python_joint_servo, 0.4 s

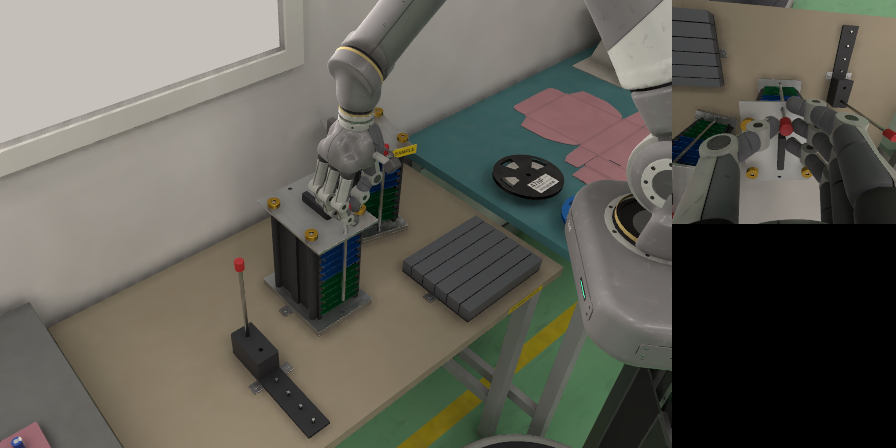R joints 36 34 11 115 -15 35 -78, 505 -206 1070, 5 4 -100, 67 74 6, 13, tips 0 -17 176, 30 11 177, 0 19 179, -30 13 177. Torso joints 973. Base. Camera 419 706 1826, 9 -75 -66, -99 -13 1
arm.servo_j([0.632, 0.587, 0.199, 2.014, -0.269, 0.614, -1.358])
arm.gripper.move(0.013)
arm.move_thumb(0.000, -0.017, 0.176)
arm.move_index(0.030, 0.011, 0.177)
arm.move_middle(0.000, 0.019, 0.179)
arm.move_ring(-0.030, 0.013, 0.177)
torso.move(0.973)
base.move(0.000, 0.000, 0.000)

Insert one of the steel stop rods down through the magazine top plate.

arm.servo_j([0.623, 0.645, 0.186, 2.011, -0.266, 0.548, -1.333])
arm.gripper.move(0.000)
arm.move_thumb(0.000, -0.012, 0.174)
arm.move_middle(0.000, 0.011, 0.176)
